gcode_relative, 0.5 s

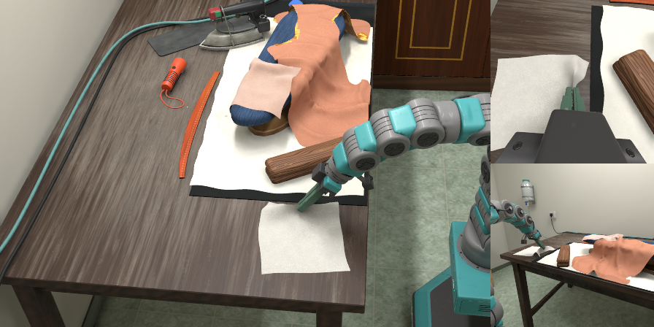R 558 206 816, 57 0 -82, -1 -100 0, 2. Camera 426 1395 2047, 16 -72 -67, -99 -15 -7

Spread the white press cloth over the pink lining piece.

G91 G1 X49.1 Y-32.7 Z57.0 A-0.2 B-0.6 C4.0 S0.0
